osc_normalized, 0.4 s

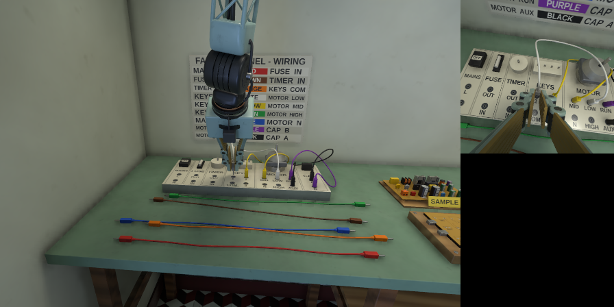R 412 -735 93, 0 -50 -87, -100 0 0, 11. Base. Camera 361 2 416, 8 -93 -36, -100 -8 1

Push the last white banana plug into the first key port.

[-0.001, -0.001, -0.074, 0.000, 0.000, 0.000, 1.00, 0.000, 0.000, 0.000]
